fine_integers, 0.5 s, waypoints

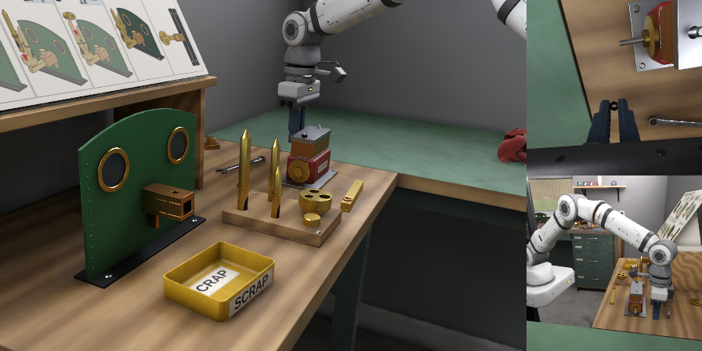R 715 -168 870, -1 0 -100, -8 100 0, 9. Camera 206 720 1132, 52 -79 -33, -82 -57 6
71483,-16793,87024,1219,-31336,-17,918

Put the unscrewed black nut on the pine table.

71748,-16902,83317,-2418,-31341,-39,19
